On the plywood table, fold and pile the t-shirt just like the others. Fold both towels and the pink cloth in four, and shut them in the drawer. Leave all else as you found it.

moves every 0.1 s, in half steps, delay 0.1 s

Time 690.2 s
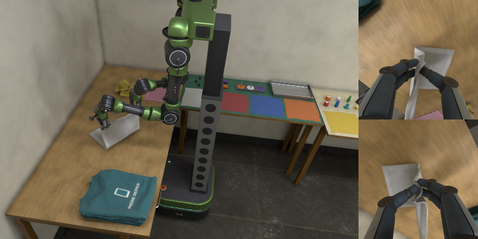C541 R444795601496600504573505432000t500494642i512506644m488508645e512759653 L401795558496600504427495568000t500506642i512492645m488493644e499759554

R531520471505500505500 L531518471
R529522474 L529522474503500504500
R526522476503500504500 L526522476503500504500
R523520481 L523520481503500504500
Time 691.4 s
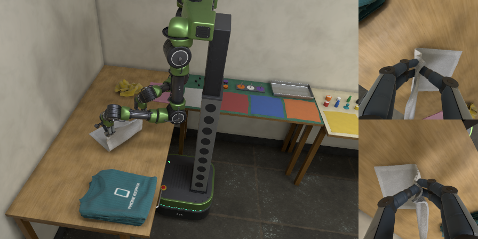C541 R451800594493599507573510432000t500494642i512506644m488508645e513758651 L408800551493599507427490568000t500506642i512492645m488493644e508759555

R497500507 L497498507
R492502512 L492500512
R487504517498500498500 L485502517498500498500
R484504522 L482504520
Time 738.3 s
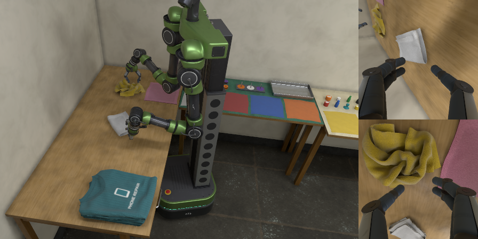C541 R426812716506600499599495510057t500463646i512536646m488537647e498784663 L435813575465565567514574434052t500535646i512466647m488466647e537783551

R542492557502518498500 L506478468520474500500
R541492553502518498500 L506478470520476500500
R543494550501518496500 L508478470520476500500
R542494549501516496500 L506478470520476500500
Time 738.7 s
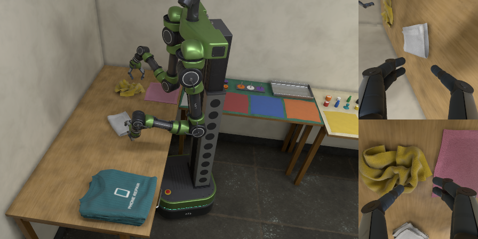C541 R432811726507600499600493500058t500462645i512537646m488537647e498784664 L435810570455558568522581446052t500535646i512466647m488466647e540782554

R542494547501516496500 L509480472520478500500t500499500i500501500m500501500
R541494543501516496500 L507480474518478500500
R540494537502514498500 L507480476516480501500
R530496527502510498500 L505486483513486502500
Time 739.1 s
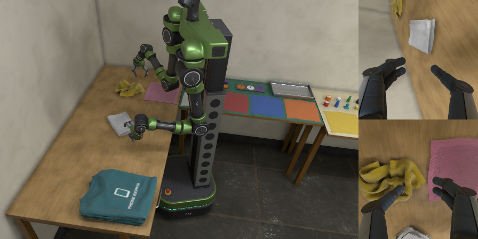C541 R439810733509600498599491491058t500462645i512537646m488537647e497784666 L436806565446550568529586459051t500534646i512466647m488467647e543782557

L504492489
hold
hold
hold
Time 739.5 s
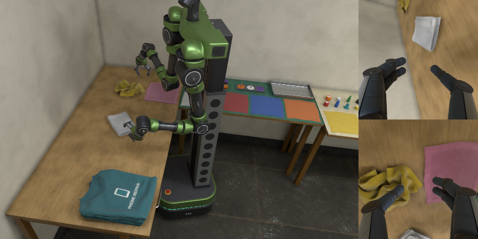C541 R441810736510599498599490487058t500462645i512537646m488537647e497784667 L436805564443547567530588464051t500534646i512466647m488467647e543781558

hold
hold
B500501503
B499504511
B498509523
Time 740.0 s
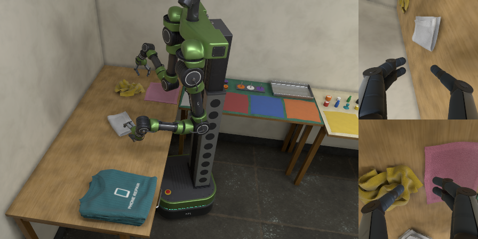C541 R440810734510599499599490489058t500462645i512537646m488537647e496784666 L437805562442547567530588464051t500534646i512466647m488467647e544781557

B498514535
B497519547
B496522557
B495525565
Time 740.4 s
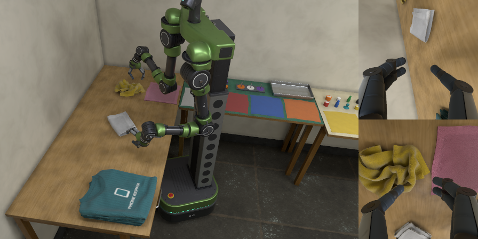C541 R427810714510599500599490501058t500462645i512537646m488537647e492784654 L447805543434547559535588468051t500534646i512466647m488467647e553781553

B494528571
B493530577
B493530580
B493530580
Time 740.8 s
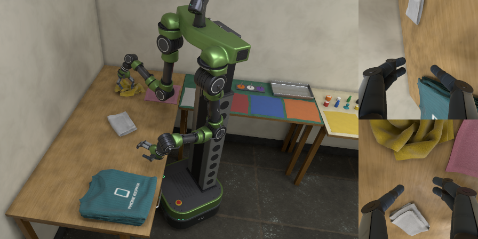C541 R412810678510599502597490523058t500462645i512537646m488537647e488784633 L468805515423547543541588477051t500534646i512466647m488467647e570781548

B493530578
B494529575
B495527570
B495524563
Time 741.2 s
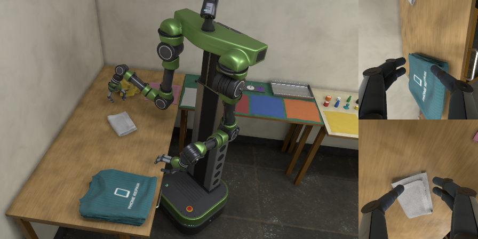C541 R405810639509599504589490544058t500462645i512537646m488537647e489784612 L496805492415547525545588486051t500534646i512466647m488467647e588781546

B496521554
B497517544
B498512532
B498507520
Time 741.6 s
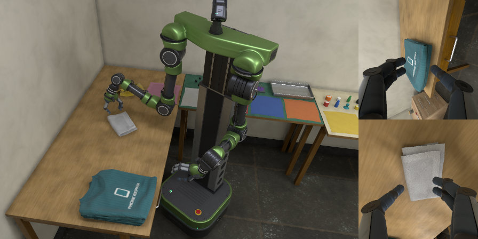C541 R405810616508599506583490555058t500462645i512537646m488537647e491784601 L513805482413547514546588492051t500534646i512466647m488467647e597781547

hold
hold
hold
hold
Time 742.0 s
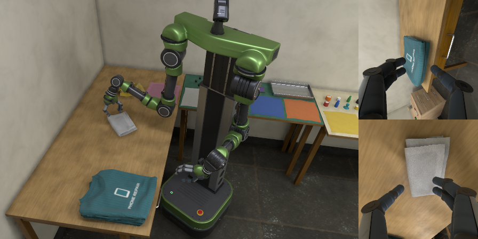C541 R405810613508599506582490556058t500462645i512537646m488537647e492784598 L516805481413547512546588493051t500534646i512466647m488467647e600781548

hold
hold
L502510502500500502500
L503522504501500504500
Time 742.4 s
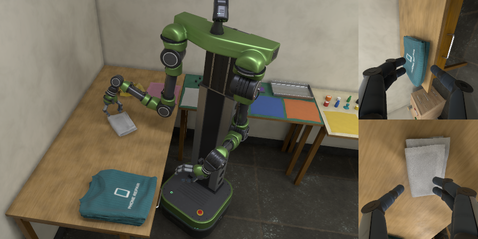C541 R405810612508599506582490556058t500462645i512537646m488537647e492784598 L516805481412547512546588493051t500534646i512466647m488467647e600781548

L503536504501500506500
L503544504502500508500
L503550504502498508500
L503556504500498510500
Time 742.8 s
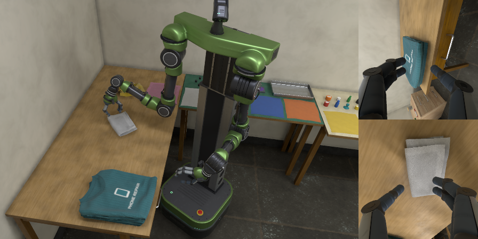C541 R405810612508599506582490556058t500462645i512537646m488537647e492784598 L516812481411543513543590494051t500534646i512466647m488467647e600781550

L503562505500498510500
L501566506500500512500
L501568506502500512500
L501570506502498512500
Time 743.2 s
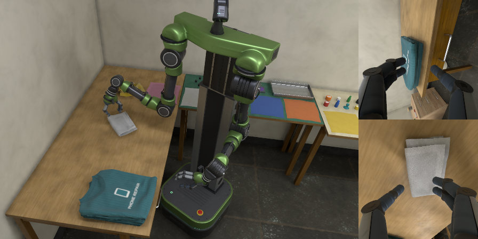C541 R405810612508599506582490556058t500462645i512537646m488537647e492784598 L516822482408537513537593495051t500534646i512466647m488467647e601780552

L501572506502498512500
L501574506500498512500
L499574506501498514500
L499576506501498514500
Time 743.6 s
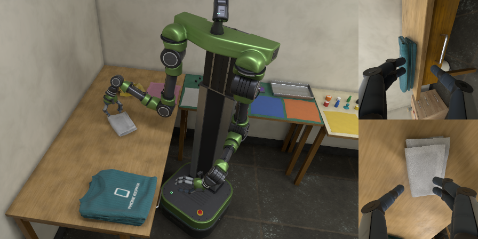C541 R405810612508599506582490556058t500462645i512537646m488537647e492784598 L516834483406531512530595496051t500534646i512466647m488467647e600780552

L499574504503498514500
L499574504503500514500
L497570505503500514500
L497570507500500512500
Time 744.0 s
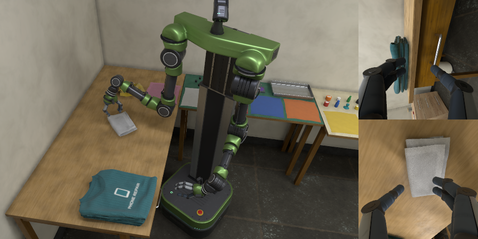C541 R405810612508599506582490556058t500462645i512537646m488537647e492784598 L515845484403523513522597497051t500534646i512466647m488467647e597781549

L495566505500498512500
L493564506500498510500
L485560505502498508500
L479556506501500506500
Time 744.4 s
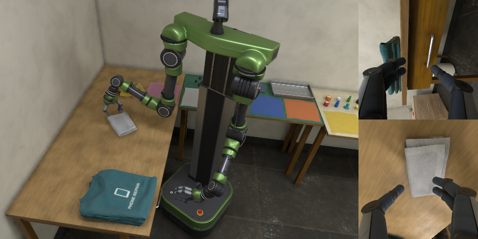C541 R405810612508599506582490556058t500462645i512537646m488537647e492784598 L514856485402516512516599498051t500534646i512466647m488467647e595782544

L471550506501500506500
L467546507501500506500
L465542507501500506500
L467538507
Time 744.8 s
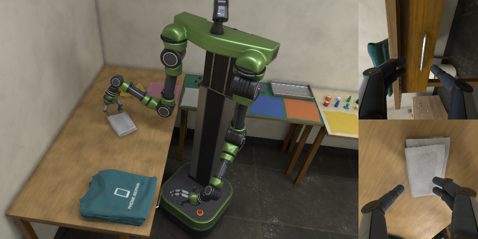C541 R405810612508599506582490556058t500462645i512537646m488537647e492784598 L508864486402512512512599499051t500534646i512466647m488467647e593784537

L471532506501500504500
L476526505
L484516503
hold
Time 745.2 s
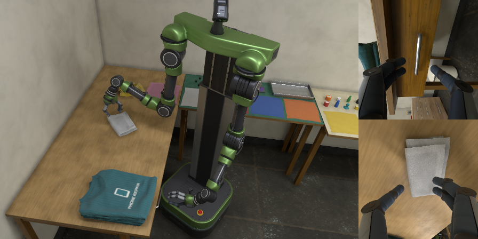C541 R405810612508599506582490556058t500462645i512537646m488537647e492784598 L504868486401510512510599499051t500534646i512467647m488467647e590784531

hold
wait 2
L496498501t500499500i500501500m500501500
L490498502
L482498504t500496499i500504499m500503499
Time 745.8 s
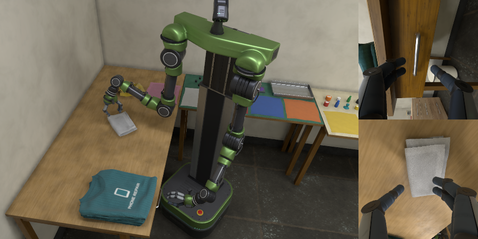C541 R405810612508599506582490556058t500462645i512537646m488537647e492784598 L503869486401511512511599499050t500534646i512467647m488467647e590784530

L476500505t500498500i500503500m500502500
L471500506t500495499i500504499m500504499
L468500504t500499500i500501500m500502500
L466498505t500496500i500503500m500503500
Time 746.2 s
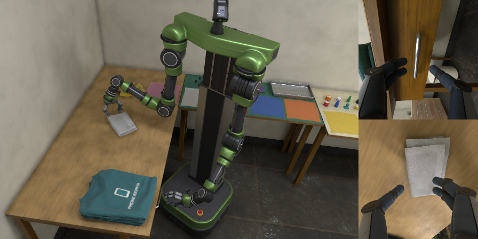C541 R405810612508599506582490556058t500462645i512537646m488537647e492784598 L499869487401511512511599499043t500530645i512471646m488470646e588784529

L464498505t500501500i500499500m500499500
L464498505t500497500i500502500m500502500
L466500505t500500501i500500501m500500501
L468500504t500496500i500503500m500503500
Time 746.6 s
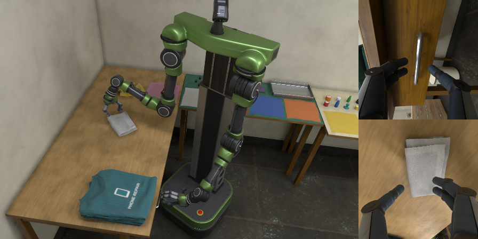C541 R405810612508599506582490556058t500462645i512537646m488537647e492784598 L493869488401511512511599499040t500528645i512471646m488472646e586784526

L470498504t500499500i500502500m500502500
L474498503
L480498504t500501500
L488500502
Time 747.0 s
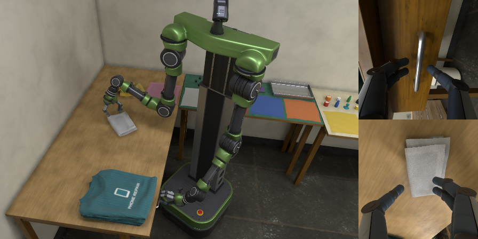C541 R405810612508599506582490556058t500462645i512537646m488537647e492784598 L488869488401511512511599499037t500527645i512473647m488473647e584784524

hold
hold
Lt500496500i500504500m500504500
Li500505500m500505500
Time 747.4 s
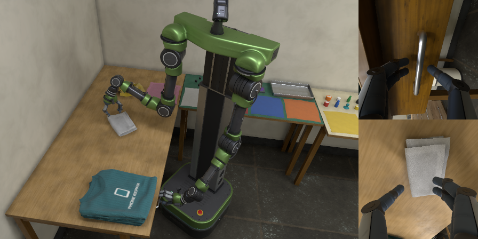C541 R405810612508599506582490556058t500462645i512537646m488537647e492784598 L487869488401511512511599499037t500527645i512473647m488474647e584784524

Lt500495500i500505500m500505500
Lt500495500i500505500m500505500
Lt500496500i500505500m500505500
Lt500496500i500505500m500505500
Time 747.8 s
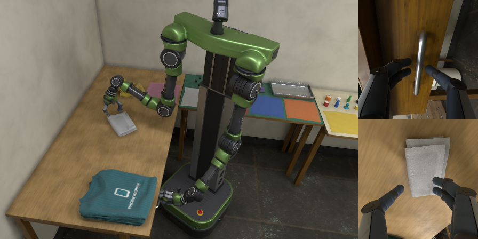C541 R405810612508599506582490556058t500462645i512537646m488537647e492784598 L487869488401511512511599499025t500521645i512480647m488480647e584784524

Lt500496500i500505500m500505500
Lt500496500i500505500m500505500
Lt500496500i500505500m500505500
Lt500496500i500505500m500505500
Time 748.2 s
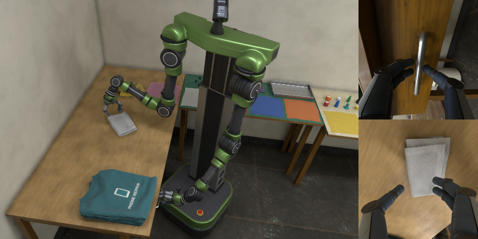C541 R405810612508599506582490556058t500462645i512537646m488537647e492784598 L487869488401511512511599499014t500516645i512485647m488486647e584784524

Lt500496500i500505500m500505500
Lt500496500i500505500m500505500
Lt500495500i500505500m500505500
Lt500495500i500505500m500505500
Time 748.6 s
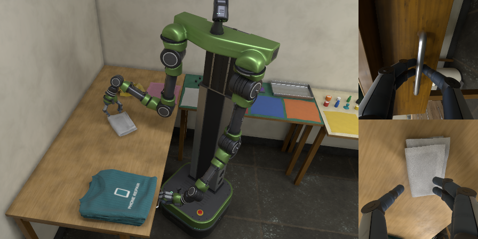C541 R405810612508599506582490556058t500462645i512537646m488537647e492784598 L487869488401511512511599499003t500512645i512491647m488491647e584784524

Lt500495500i500504500m500504500
Lt500498499i500502499m500502499
Lt500491495i500506496m500506496
Lt500483490i500512493m500512493
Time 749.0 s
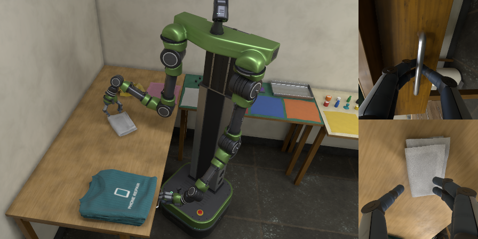C541 R405810612508599506582490556058t500462645i512537646m488537647e492784598 L487869488401511512511599499000t500509646i512495646m488496646e584784524

Lt500479487i500515492m500515492
Li500513493m500513493
Lt500481489i500513494m500513494
Li500512494m500512494
